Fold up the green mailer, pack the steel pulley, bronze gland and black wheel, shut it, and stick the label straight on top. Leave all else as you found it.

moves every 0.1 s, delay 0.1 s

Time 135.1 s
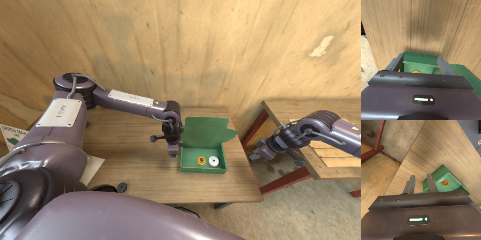C548 R588640316486598515427500432031e624550240 L487652325500600500496500600090e423554323 E520548

L437499500500496500500
L437499500500496501500
L438499500500496501500
L438499500500496500500
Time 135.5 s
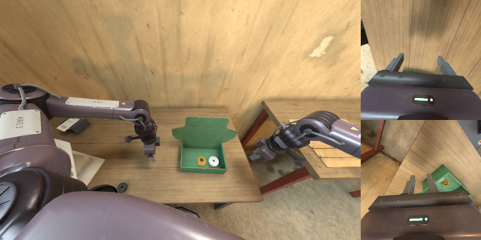C548 R588640316486598515427500432031e625550240 L460652325500600500490500600090e398553308 E520548

L438499500500496500500
L437499500500497501500
L439501500500497501500
L449514500500497500500
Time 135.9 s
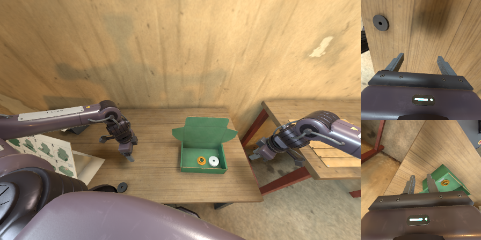C548 R588640316486598515427500432031e625550240 L432652326500600500485500599090e381555285 E520548

L461524500500497500500
L478518500
L493505499501500501500
hold
